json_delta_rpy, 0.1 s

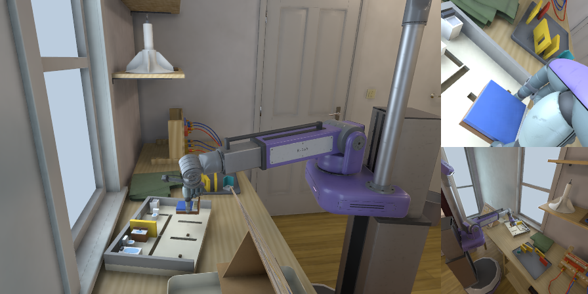R 621 136 934, 3 1 -100, 8 -100 -1, 31, tips 15 11 122, 15 80 123, 7 33 75, -8 30 69, -17 31 61. Base. Camera 424 1068 1471, 8 -95 -30, -100 -9 1

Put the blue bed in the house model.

{"arm": {"position": {"x": -1.7, "y": 12.6, "z": -1.3}, "rotation": {"roll": -0.1, "pitch": 0.0, "yaw": -1.5}, "grip": 0.18}}
